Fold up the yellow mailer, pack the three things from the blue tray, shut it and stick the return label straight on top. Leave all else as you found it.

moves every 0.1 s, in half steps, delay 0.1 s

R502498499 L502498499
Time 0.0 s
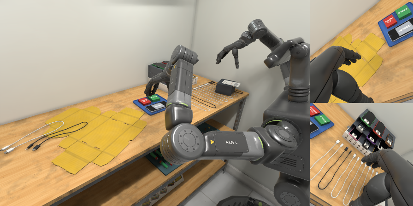C528 R607574508500600500428500570096t515488623i521606624m504606625r487607622l472604602e691560518 L513590429500600500571500430096t515512623i521394624m504394625r487393622l472396602e524583345

B501502500
B502509499
B504518498
B506528497
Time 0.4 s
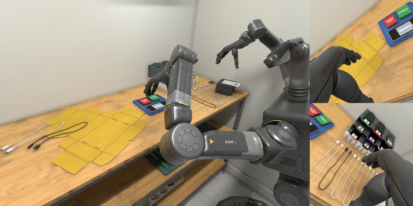C528 R606574508500600500428500570096t515488623i521606624m504606625r487607622l472604602e690560517 L512590429500600500571500430096t515512623i521394624m504394625r487393622l472396602e523583345

B508536496
B510545495
B511552494
B512557494
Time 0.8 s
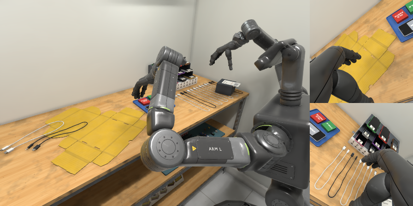C528 R595574500500600500429500570096t515488623i521606624m504606625r487607622l472604602e679560508 L500590423500600500571500429096t515512623i521394624m504394625r487393622l472396602e510583338

B514562493
B515566493
B515568493
B515569493
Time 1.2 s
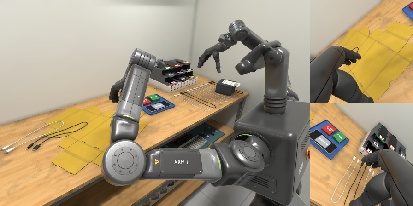C528 R572574485500600500431500572096t515488623i521606624m504606625r487607622l472604602e660560494 L476590410500600500569500428096t515512623i521394624m504394625r487393622l472396602e487583327

B516570492
B515569492
B515567493
B514564493
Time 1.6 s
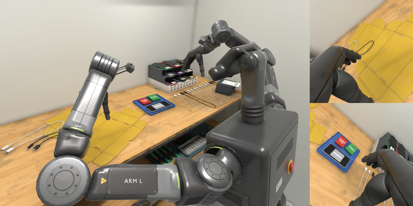C528 R549574471500600500432500574096t515488623i521606624m504606625r487607622l472604602e637560477 L451590397500600500567500426096t515512623i521394624m504394625r487393622l472396602e461583314

B513558494
L505496501 B511552494
B510547495
B508538496
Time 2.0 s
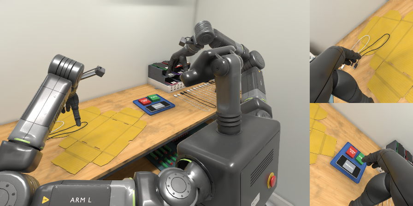C528 R530574459500600500434500575096t515488623i521606624m504606625r487607622l472604602e617560463 L430590387500600500566500425096t515512623i521394624m504394625r487393622l472396602e438583304

B507530497
B505522497
B503513498
hold
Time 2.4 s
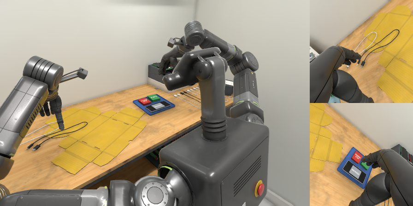C528 R520574453500600500434500575096t515488623i521606624m504606625r487607622l472604602e606560456 L420590383500600500565500424096t515512623i521394624m504394625r487393622l472396602e425583299

hold
hold
hold
hold
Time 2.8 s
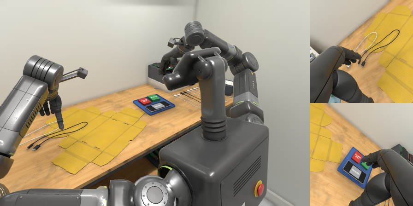C528 R521574454500600500434500575096t515488623i521606624m504606625r487607622l472604602e605560456 L421590383500600500565500424096t515512623i521394624m504394625r487393622l472396602e424583298

hold
hold
hold
R473516513499496498500t500501501i500499501m500498500r500498500l500499501 L498512508499496498500t500499500i500501500m500502500r500502500l500501501
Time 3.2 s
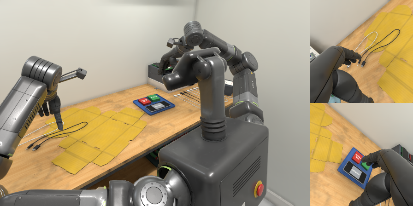C528 R520574453500600500434500575096t515488623i521606624m504606625r487607622l472604602e605560455 L420590383500600500565500424096t515512623i521394624m504394625r487393622l472396602e424583298

R441536530498490497500t500507501i500493501m500493500r500493500l500495503 L493530516498490497500t500493501i500507501m500507500r500507500l500505503
R420552542498488497500t500511501i500488501m500488500r500488500l500492504 L487542521498488497500t500488501i500512501m500512500r500512500l500508504
R418552543498488497500t500515501i500486501m500488500r500488500l501492504 L487542521496488498500t500485501i500514501m500512500r500512500l500508504
R421550539496488498500t500513500i500488500m500488500r500488500l501492504e445516513 L490540519496488498500t500487500i500512500m500512500r500512500l501508504
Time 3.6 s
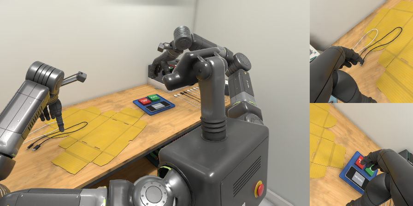C528 R509581459503600499430503572084t515497624i521595626m504597625r488597622l472598606e599562458 L418596385502600499570498428084t515503624i521405625m504403625r488403622l472402606e424585300

R423550538496486498500t500512500i500489500m500488500r500488500l500492503 L494540517498486497500t500488500i500511500m500512500r500512500l501508503
R424552540499488498500t500513500i500490500m500488500r500488500l500491502 L491542517498486497500t500487500i500511500m500512500r500512500l500511502
R424554540499488498500t500506500i500490500m500489500r500489500l500488501 L491544517498488497500t500494500i500510500m500511500r500511500l500512501
R424556540499488498500t500504500i500495500m500495500r500495500l500495500 L491544517496488498500t500496500i500505500m500505500r500505500
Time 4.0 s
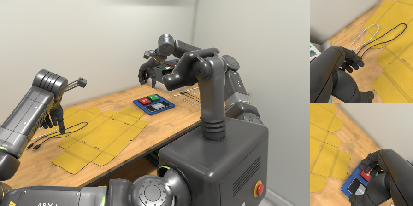C528 R494591467505600497425506565053t515513624i521581626m504582625r488582622l473587609e587565460 L416604389505600497576494435053t515487624i521419626m504418625r488418622l473415610e423587303

R425558539496488498500t500503500i500497500m500496500r500497500l500496500 L493542516498488497500t500497500i500503500m500504500r500503500l500502499
R427560538496488498500l500497500e433524500 L494542513498488497500t500502500i500501500m500501500l500501499
R427560538499488498500t500506499i500495499m500497499e431526496 L495544512498488497500t500493499i500505499m500503499
R429562537499488498500t500501500i500499500m500499500l500499500 L495544512496486498500t500499500i500500499m500501500r500501500
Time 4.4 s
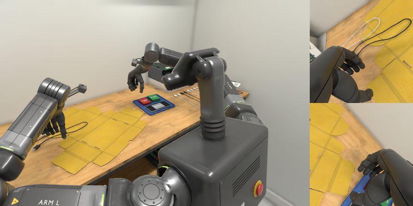C528 R480603474508600495420510559045t515517624i521577626m504576625r488577622l473580609e574570461 L415613392508600495580491441047t515485624i521424626m504423625r488422622l473421609e422590305

R432566535499488498500i500501500 L497546511496486498500t500493500i500503500m500502500
R437570534496488498500m500501500 L496544509498488497500t500501500i500498500m500499500e499510510
R440576532499488498500i500501500 L500546507498488497500m500499500
R452582525499488498500 L499544505498488497500i500498500
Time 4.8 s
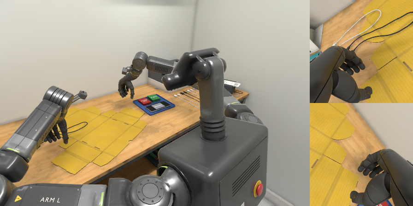C528 R466616481511599494415512552044t515517624i521576625m504576625r488577622l472579609e561577460 L414622394510599494585488448041t515481624i521425625m504424625r488423622l473422609e422592308

R464584518499488498500 L501542506498488497500
R482558513 L502528503499492498500
R496526505500496500500
hold
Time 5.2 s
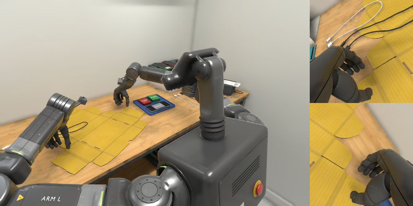C528 R460630485513599493412514546044t515517624i521576625m504576625r488577622l472579609e552586458 L413630395513599494588486454044t515483624i521424625m504424625r488423622l473422609e422595309

hold
R502496499
hold
hold
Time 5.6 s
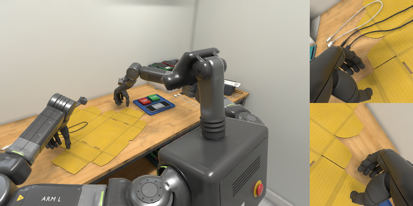C528 R460629484512599494412514546044t515517624i521576625m504576625r488577622l472579609e552586458 L413629395512599494588486454044t515483624i521424625m504424625r488423622l473422609e422595309

hold
hold
R506494499 L506494499
hold
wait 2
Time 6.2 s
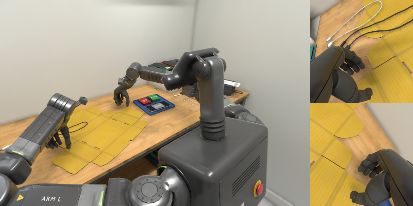C528 R460629484512599494412514546044t515517624i521576625m504576625r488577622l472579609e552586458 L414629395512599494588486454044t515483624i521424625m504424625r488423622l473422609e422595309

R501516495 L501516497
R499534491 L500534496
R501540490e499514503 L500538496
R501526495 L502524499
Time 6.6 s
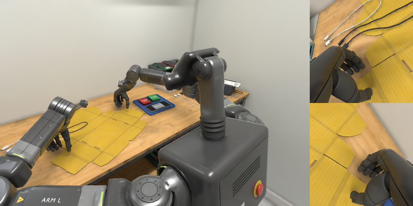C528 R460633483512599494412514546044t515517624i521576625m504576625r488577622l472579609e552588458 L414633394513599494588486454044t515483624i521424625m504424625r488423622l473422609e422596308

R503516498 L504516500
R505514497 L506512499
L504508500
hold
